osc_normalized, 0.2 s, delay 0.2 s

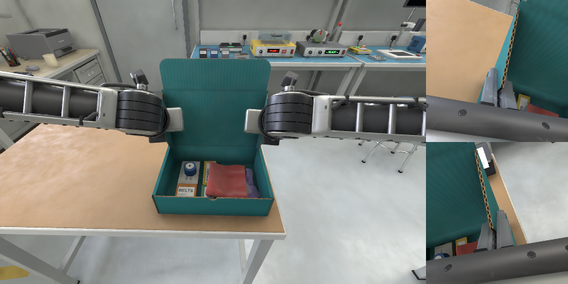R 514 -135 195, 76 -11 -64, -15 -99 0, 3. L 523 127 196, 77 8 -64, 11 -99 1, 3. Base. Head 0 40. Camera 125 0 472, 77 0 -64, 0 -100 0

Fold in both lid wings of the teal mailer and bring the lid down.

[-0.008, 0.000, -0.007, 0.009, -0.028, 0.002, 0.91, -0.014, -0.001, -0.007, -0.001, -0.015, -0.008, 0.92, 0.000, 0.000, 0.000, 0.000, 0.000]
